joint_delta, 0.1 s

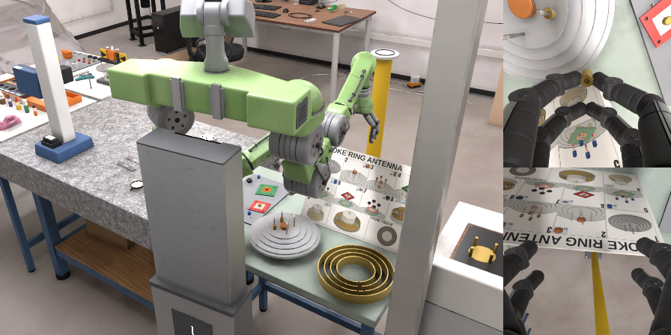R joints 2 26 84 7 111 159 19, 590 -214 345, 0 0 -100, 0 100 0, 100, tips 18 -58 146, 18 58 147, -18 58 147, -18 -58 147. L joints -34 -7 61 59 60 -149 -33, 443 -46 154, 1 0 -100, 61 79 1, 8, tips 18 11 147, 18 -13 147, -18 -7 146, -18 5 146. Torso joints 827. Base. Camera -971 -641 1139, 76 41 -50, 47 -88 -2

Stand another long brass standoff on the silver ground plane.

R500500499501501499501501t500500501i500500500m500500500r500500500 L435454542505521480511492t500495498i500509497m500505498r500495497 B500500500
